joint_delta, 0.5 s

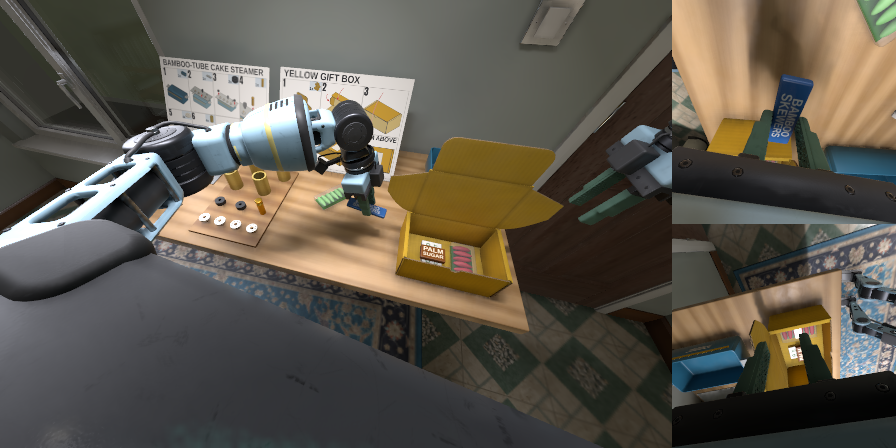R joints 108 43 -70 80 93 -103 -59, 563 -278 225, -2 15 -99, -99 -11 0, 36. L joints 99 31 -79 91 85 -80 -32, 541 96 105, 6 -26 -96, 100 1 6, 29. Torso joints 454. Base. Camera 155 28 513, 58 23 -78, 37 -93 0

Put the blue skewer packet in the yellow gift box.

R498499499499499501499500 L507399495579434533728471 B500500500
